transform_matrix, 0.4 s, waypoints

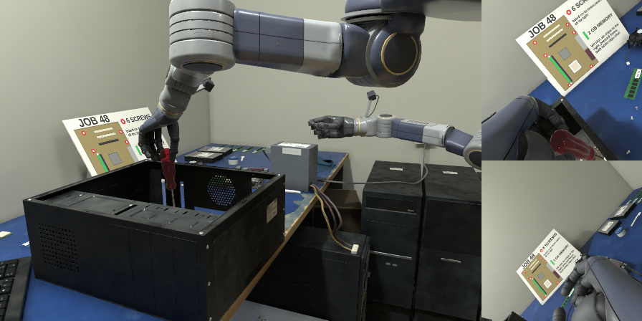R 595 -28 227, -12 99 -5, 99 12 1, 8, tips 18 31 106, 18 63 108, 7 44 74, -10 40 66, -21 39 60. L 521 472 199, 9 -10 -99, -88 -47 -3, 23, tips 14 -29 124, 21 -68 125, 4 -66 125, -13 -62 121, -28 -65 109. Base. Camera -417 693 411, 88 -40 -24, -42 -91 -2
right matrix: -0.017 0.993 -0.117 0.595 0.046 0.117 0.992 -0.028 0.999 0.011 -0.047 0.227; gripper: 0.008; thumb: 0.018 0.031 0.106; index: 0.018 0.063 0.108; middle: 0.007 0.044 0.074; ring: -0.010 0.040 0.066; little: -0.021 0.039 0.060
left matrix: 0.461 -0.883 0.092 0.521 -0.877 -0.469 -0.103 0.472 0.134 -0.033 -0.990 0.199; gripper: 0.023; thumb: 0.014 -0.029 0.124; index: 0.021 -0.068 0.125; middle: 0.004 -0.066 0.125; ring: -0.013 -0.062 0.121; little: -0.028 -0.065 0.109
base: 0.000 0.000 0.000

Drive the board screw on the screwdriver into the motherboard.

right matrix: -0.017 0.993 -0.117 0.596 0.045 0.117 0.992 -0.028 0.999 0.011 -0.047 0.226; thumb: 0.018 0.030 0.106; little: -0.021 0.040 0.060
left matrix: 0.939 -0.332 0.091 0.523 -0.322 -0.941 -0.105 0.471 0.121 0.069 -0.990 0.199; gripper: 0.007; thumb: 0.019 -0.066 0.107; index: 0.020 -0.042 0.114; middle: 0.004 -0.053 0.119; ring: -0.013 -0.063 0.121; little: -0.028 -0.066 0.109
